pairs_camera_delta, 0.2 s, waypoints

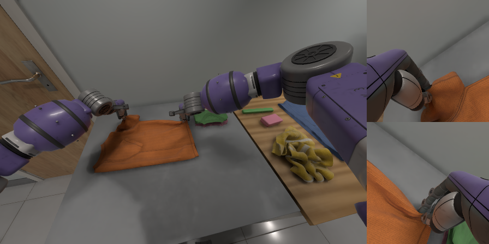R 2 -9 643, 0 67 74, -19 -73 65, 0, tips 16 45 121, 25 55 125, 4 54 124, -13 50 122. L -291 -23 611, -2 63 78, 20 76 -61, 0, tips 11 -45 122, 17 -57 125, 3 -56 125, -13 -49 121. Base. Head -11 47. Camera 1282, 0 -68 -73

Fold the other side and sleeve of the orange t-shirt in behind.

R: position x=+1 y=+0 z=-7 rotation rx=-0.5 ry=+0.0 rz=+0.0 thumb thumb_x=+2 thumb_y=+22 thumb_z=-11 index index_x=-5 index_y=-16 index_z=-8 middle middle_x=+1 middle_y=-8 middle_z=-4 ring ring_x=+0 ring_y=+1 ring_z=+0 | L: position x=+1 y=+1 z=-15 rotation rx=+0.2 ry=+0.0 rz=+0.0 thumb thumb_x=+8 thumb_y=-24 thumb_z=-12 index index_x=+3 index_y=+20 index_z=-8 middle middle_x=+2 middle_y=+9 middle_z=-4 | base forward=+0 left=+0 turn_left=+0.0 | head pan=+0.1 tilt=+0.0
